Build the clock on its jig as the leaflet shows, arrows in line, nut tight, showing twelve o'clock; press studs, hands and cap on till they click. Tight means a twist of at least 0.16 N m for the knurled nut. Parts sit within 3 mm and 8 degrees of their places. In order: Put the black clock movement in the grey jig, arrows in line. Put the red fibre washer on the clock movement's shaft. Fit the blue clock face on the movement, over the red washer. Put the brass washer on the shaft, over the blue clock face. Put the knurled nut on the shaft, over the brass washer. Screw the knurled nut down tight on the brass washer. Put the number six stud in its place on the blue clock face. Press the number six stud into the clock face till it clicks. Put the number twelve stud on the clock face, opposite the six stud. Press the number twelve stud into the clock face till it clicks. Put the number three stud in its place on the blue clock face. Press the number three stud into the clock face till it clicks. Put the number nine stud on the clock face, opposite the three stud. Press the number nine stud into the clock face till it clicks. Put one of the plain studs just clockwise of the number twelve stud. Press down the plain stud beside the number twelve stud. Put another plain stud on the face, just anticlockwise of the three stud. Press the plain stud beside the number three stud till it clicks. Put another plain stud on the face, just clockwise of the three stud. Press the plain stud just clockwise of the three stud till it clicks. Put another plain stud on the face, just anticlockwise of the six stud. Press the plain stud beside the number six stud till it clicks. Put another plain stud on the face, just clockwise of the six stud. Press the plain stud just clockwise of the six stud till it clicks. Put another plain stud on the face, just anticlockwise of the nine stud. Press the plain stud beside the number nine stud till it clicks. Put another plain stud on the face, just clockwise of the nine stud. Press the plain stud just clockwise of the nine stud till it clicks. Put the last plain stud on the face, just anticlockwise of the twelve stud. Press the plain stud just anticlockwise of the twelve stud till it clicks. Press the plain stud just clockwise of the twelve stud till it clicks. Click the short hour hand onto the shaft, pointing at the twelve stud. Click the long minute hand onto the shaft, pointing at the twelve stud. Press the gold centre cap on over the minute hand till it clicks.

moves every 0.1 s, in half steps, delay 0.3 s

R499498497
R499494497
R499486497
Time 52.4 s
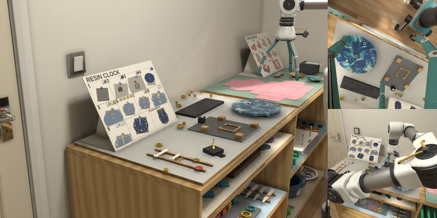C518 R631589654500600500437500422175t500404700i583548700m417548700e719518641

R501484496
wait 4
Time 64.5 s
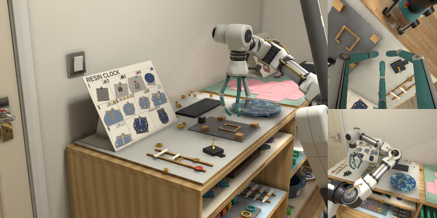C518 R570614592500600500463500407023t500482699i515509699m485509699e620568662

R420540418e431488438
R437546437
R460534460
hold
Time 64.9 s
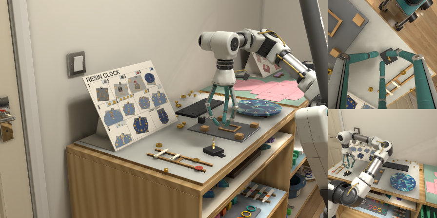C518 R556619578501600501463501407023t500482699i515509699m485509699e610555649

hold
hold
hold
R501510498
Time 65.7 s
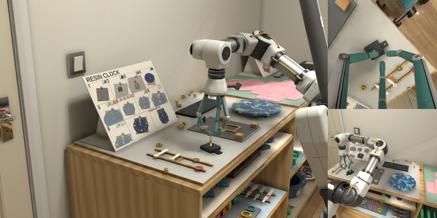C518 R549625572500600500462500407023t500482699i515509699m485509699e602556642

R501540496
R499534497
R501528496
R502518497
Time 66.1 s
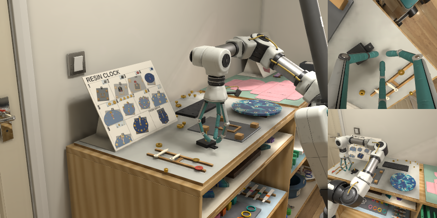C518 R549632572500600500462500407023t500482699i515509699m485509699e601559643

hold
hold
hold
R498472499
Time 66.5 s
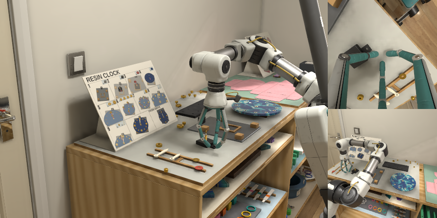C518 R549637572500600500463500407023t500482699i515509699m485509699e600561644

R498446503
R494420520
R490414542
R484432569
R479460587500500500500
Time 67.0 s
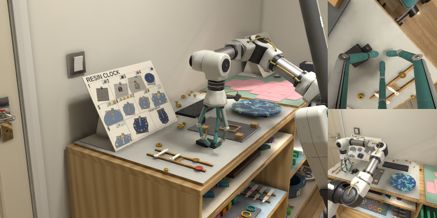C518 R549634572500600500462500407023t500482699i515509699m485509699e601560643

R480492586
R482514572
R489516544
R495510521
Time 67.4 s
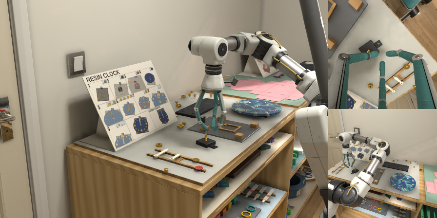C518 R547622581500600500462500407023t500482699i515509699m485509699e606558647

hold
hold
hold
R499512497
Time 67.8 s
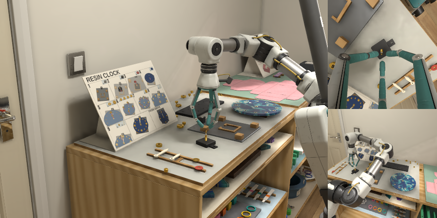C518 R544624591500600500462500407023t500482699i515509699m485509699e609561651

R499524497
R499536497
R499538497
R501540496
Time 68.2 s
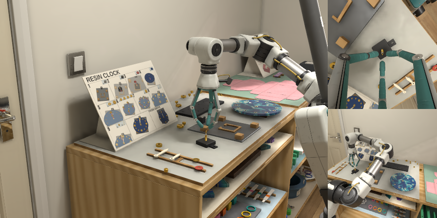C518 R544625591500600500462500407023t500482699i515509699m485509699e609561651

R499538497
R499534497
R499528497
R501518496
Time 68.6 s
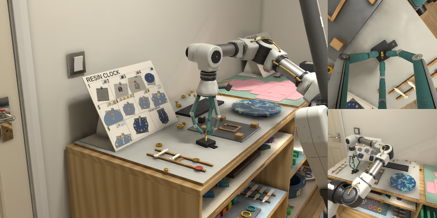C518 R544632591500600500462500407023t500482699i515509699m485509699e608563652

hold
hold
hold
R501498498
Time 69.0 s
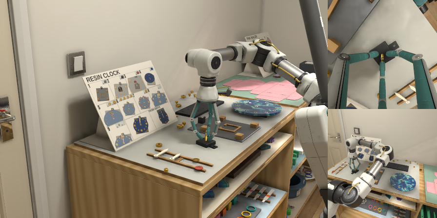C518 R544637591500600500462500407023t500482699i515509699m485509699e608566653

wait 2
Rt500502500i498499500m502499500
Rt500504500i496498500m504498500
Rt500504500m504498500
Rt500504500i496498500m504498500
Rt500504500i496498500m504497500
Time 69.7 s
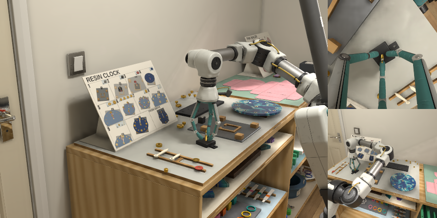C518 R544637591500600500462500407021t500483699i515508699m486508699e608566653

Rt500504500i496498500m504497500
Rt500504500i496498500m504497500
Rt500504500i496498500m504498500
Rt500499500i496498500m500500499
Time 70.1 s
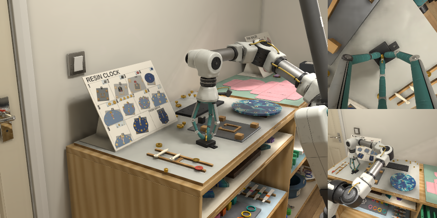C518 R544637591500600500462500407009t500489699i509505699m491505699e608566653

Rt500505498i493496497m508496497
Rt500511495i487492493m515491493
Ri487492493m516491493
R499494497t500511496
R499478497
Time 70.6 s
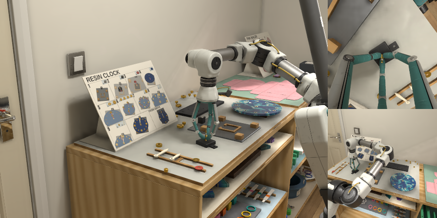C518 R544637591500600500462500407004t500491699i506504699m492504699e608566653

R501460498500498500500m514491494
R504444501500488500500
R508440506500478500500
R512450511500466500500
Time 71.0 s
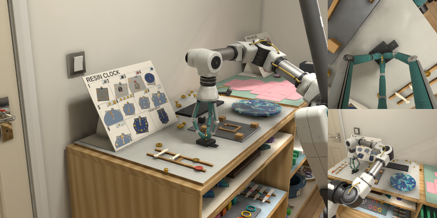C518 R544635591500600500462500407003t500492698i506503699m493504699e608566653

R514466515500456500500
R515480517500452500500
R515488517500450500500
R515490517502450501500
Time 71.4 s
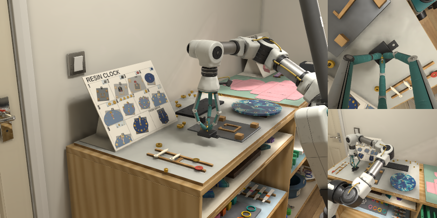C518 R545627593500600500475499403003t500492698i506503699m493504699e610563653

R516492519503448499500
R516494516503448499500
R515494517501448498500e519512518
R516496519500450500500
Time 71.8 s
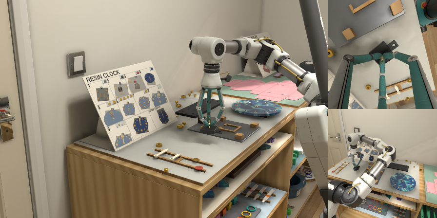C518 R548625596500600500502500400003t500492698i506503699m493504699e612565655

R516496519500450500500
R517498517500450500500
R515498517500448500500
R516496516501448498500
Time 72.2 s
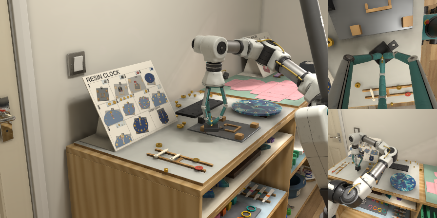C518 R550624599500600500531500405003t500492698i506503699m493504699e615566658

R516496516501450498500
R516498516500450500500m514490494
R515498517500450500500
R516498519500448500500
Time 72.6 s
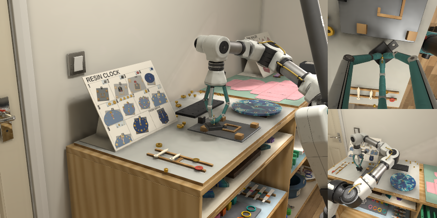C518 R553624602500600500557500418003t500492698i506503699m493504699e617569661

R516496519502448501500
R516498516502448501500
R516498516500450500500e523504513
R515498517501450498500e528488509
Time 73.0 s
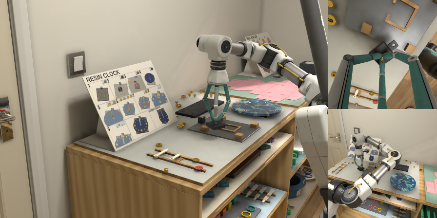C518 R555624606500600499578500437003t500492698i506503699m493503699e620571663

R516496519501450498500e531490512
R517496517500450500500
R517498517500450500500
R515500517500450500500
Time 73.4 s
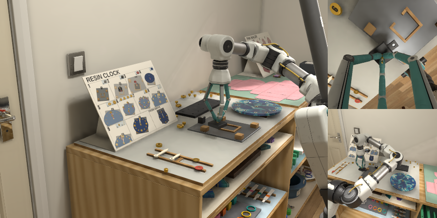C518 R558624609500600500593500462003t500492698i506503699m493503699e623572665

R515498517500448500500
R515496517500448500500e531498512
R516496519500448500500e533488508
R515498517500450500500e530494509
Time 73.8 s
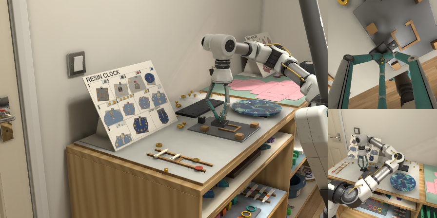C518 R560624612500600499599500490003t500492698i506503699m493503699e626573667

R516498516502450501500
R515500517500450500500
R517498517500448500500
R516496519500448500500
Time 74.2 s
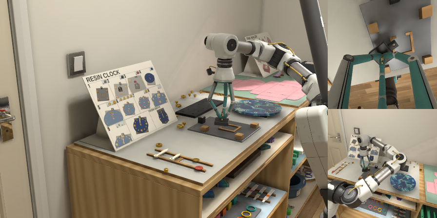C518 R563624616500600499598500519003t500492698i506503699m493503699e631572668

R516496519500450500500e525506510
R515498517500450500500e532492507
R516498516501450498500
R516498516502448501500
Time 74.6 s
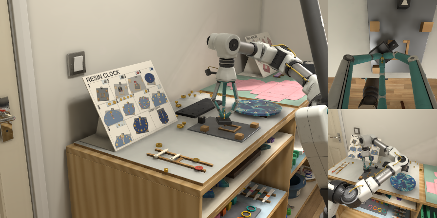C518 R565624619500600499589500546003t500492698i506503699m493503699e634574670

R516500516502448501500
R516502519500450500500
R516502519500450500500
R515502517500450500500
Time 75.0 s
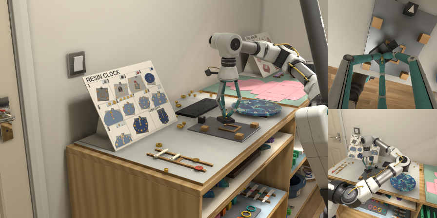C518 R568624622500600500572500570003t500492698i506503699m493503699e638573671

R516504516500448500500e529504508
R517510517501448498500e534496507
R516514516501450498500e533496505
R514524515500458500500
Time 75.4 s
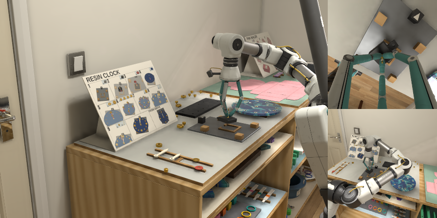C518 R570625625500600499549501587003t500492698i506503699m493503699e641576673

R509532511500466500500
R507528507500478500500
R503516502
hold
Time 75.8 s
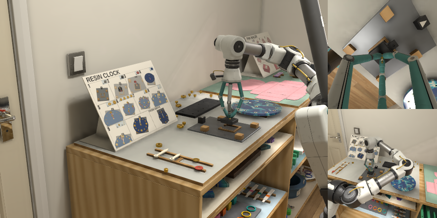C518 R573628628501600500524500597003t500492698i506503699m493503699e645576673

hold
hold
R501498496504502501500
R499500494510506500500
R500502493517510500500
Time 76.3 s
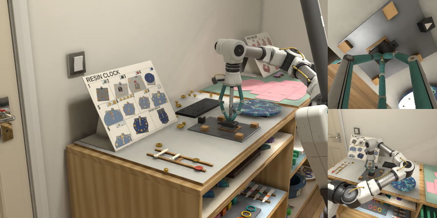C518 R573631629501600500517500598003t500492698i506503699m493503699e647578674

R500504490523514499500
R501504491523514499500
R501502491517510500500
R499500494512506501500
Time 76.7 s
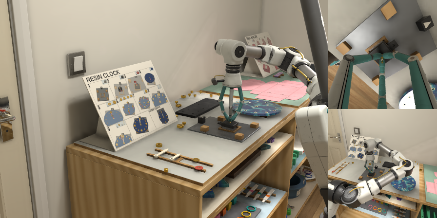C518 R573632629501600505521495598003t500492698i506503699m493503699e645577674

R501500496
R501498496
R503498492
R501498491498500499500t500509497i487494494m514490493
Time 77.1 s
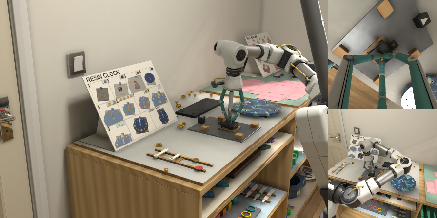C518 R573633629502599515526485595003t500492698i506503699m493503699e642574672

R501500491
R499502497491500499500
R499506504485500497500
R499510509481502496500
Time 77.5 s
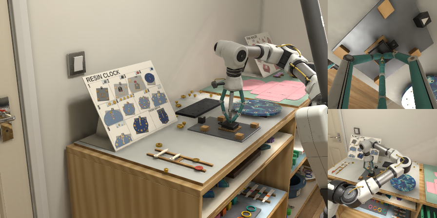C518 R574633628502599515526485595003t500492699i506503699m493503699e641574672

R499510509482502498500
R498508506488500499500
hold
hold
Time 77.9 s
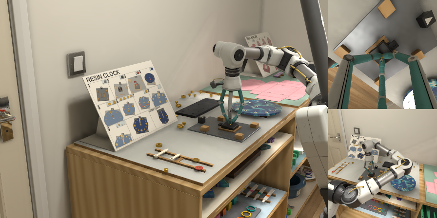C518 R574634629503600507527492596003t500492699i506503699m493503699e643576673

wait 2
Rt500505499i494497498m507495497
Rt500501500i500500501m500500501
Rt500499500i501501500m499500500
Rt500498500i501501500m499501500
Ri502501499m498501499
Rt500497500
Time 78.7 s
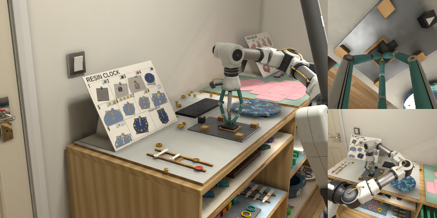C518 R573635629503600503526496596006t500490699i508504699m492504700e644579674

Rt500495500i505503500m495503500
Ri505503501
Rm497503500
hold
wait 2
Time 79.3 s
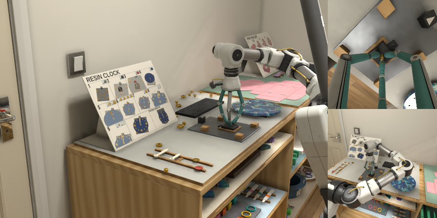C518 R573635629504600503526496596016t500485699i512507699m487507699e644579674

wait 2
R501492496
R501482496
R501464496
R499444497e505472493
R499432497e506454487
R499426497e509446484
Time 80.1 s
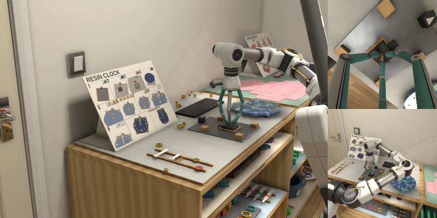C518 R573635629504600503526496596019t500484699i513508699m486508699e644578674

R501436496e506460487
R502458497e503476492
R502480497
hold
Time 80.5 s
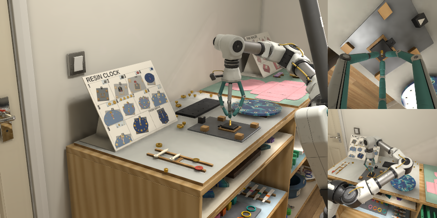C518 R573625629503600503526496596019t500484699i513508699m486508699e645572672

hold
hold
R499498497t500499500i501501500m499500500
Rt500488503i511506503m489506503
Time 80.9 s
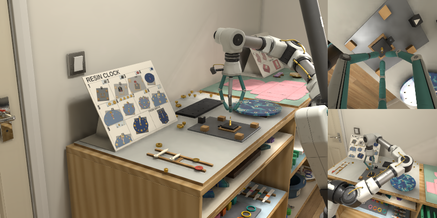C518 R574620629504600503526496596019t500484699i513508699m486508699e645569671

Rt500462507i533519507m467519507
Rt500445504i554531503m449530504
Rt500443498i555532497m446531497
Rt500458493i537522493m462522493
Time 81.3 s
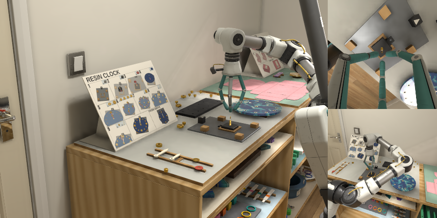C518 R574620629503600503526496596025t500481700i516509700m484509700e645568671

Rt500477495i517510495
hold
hold
Rt500503499i498499499m503498499
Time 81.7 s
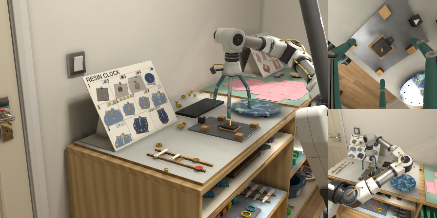C518 R573620629503600503526496596165t500413702i578545702m423545702e645568671

Rt500511502i490494503m511494503
Rt500523506i480488506m520488506
Rt500523505i480488505m520488505
Rt500523504i480488504m520488504
Rt500523502i480488502m520488502
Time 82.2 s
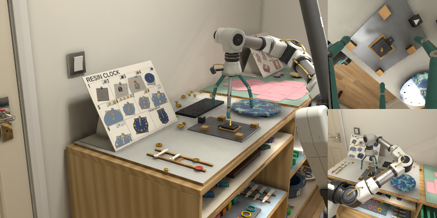C518 R573620629503600503526496596171t500408699i579546700m421546700e645568671

Rt500523501i480488501m520488501
Rt500518500i484491500m517490500
Rt500513498i488494498m513493498
Rt500510498i491495498m509495498
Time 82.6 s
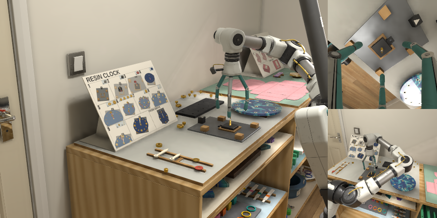C518 R573620629503600503526496596109t500440706i553530706m447530706e645568671

Rt500508497i493496497m507496497
Rt500508497i493496497m507496497
Rt500508497i493496497m507496497
Rt500507497i493496497m506497497
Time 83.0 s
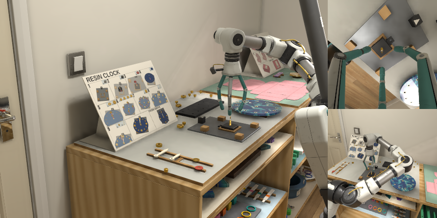C518 R573620629503600503526496596066t500461704i534520705m466519704e645568671

R496500485t500494483i504502483m495503483
R484504463500498500500t500497469i501501469m498501469
R472510432498496499500t500499471i502501471m499501471
R458514403498494499500t500507484i496498483m504498483
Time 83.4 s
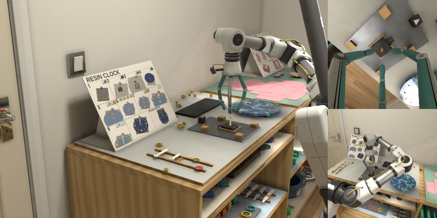C518 R573620629503600503526496596045t500471701i526515701m475514701e645568671

R449518380497494501500t500505498i496498498m504498498e406486464
R444520369499494502500t500500499i500500499m499500499e400482455
R444520367499494502500t500503498i497498498m503498498e397484448
R444522367499494502500t500501498i500500498m500500498e394488442
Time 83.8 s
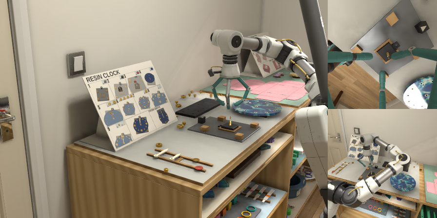C518 R570622621504600503525496597045t500471668i525514669m476514668e638568669

R442524365498494503500t500501500e395496437
R442524365498492503500e398494430
R445520365498492503500
R445522365496492502500
